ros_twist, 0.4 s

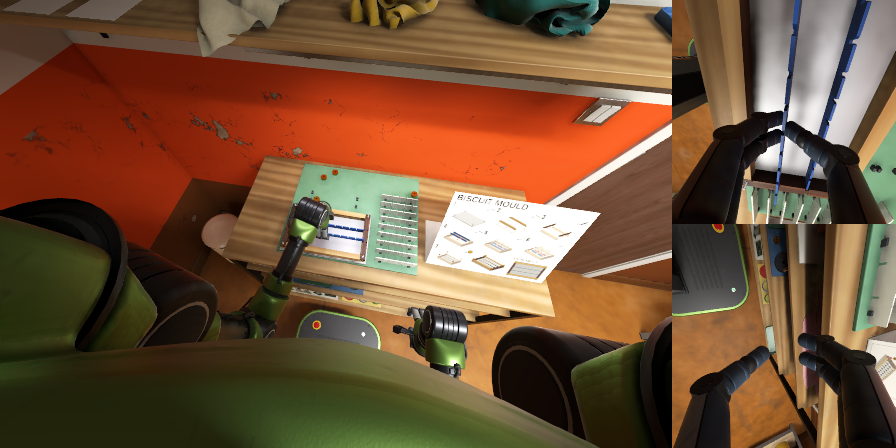R 187 -221 878, 38 0 -93, 93 0 38, 31, tips 0 -25 145, 12 24 147, -12 24 147. L 443 116 892, -9 -9 -99, 100 0 -9, 0, tips 0 7 144, 12 -7 146, -12 -7 146. Base. Camera 93 11 1662, 45 8 -89, 18 -98 0

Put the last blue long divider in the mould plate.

right_twist: {linear: {x: 0.000, y: 0.000, z: 0.000}, angular: {x: 0.00, y: 0.00, z: 0.00}}
right_gripper: {position: 0.031}
right_thumb: {thumb_x: 0.000, thumb_y: 0.000, thumb_z: 0.000}
right_index: {index_x: 0.000, index_y: 0.000, index_z: 0.000}
right_middle: {middle_x: 0.000, middle_y: 0.000, middle_z: 0.000}
left_twist: {linear: {x: 0.003, y: 0.002, z: -0.017}, angular: {x: 0.00, y: 0.12, z: 0.00}}
left_gripper: {position: 0.000}
left_thumb: {thumb_x: 0.000, thumb_y: 0.000, thumb_z: 0.000}
left_index: {index_x: 0.000, index_y: 0.000, index_z: 0.000}
left_middle: {middle_x: 0.000, middle_y: 0.000, middle_z: 0.000}
cmd_vel: {linear: {x: 0.000, y: 0.000}, angular: {z: 0.000}}
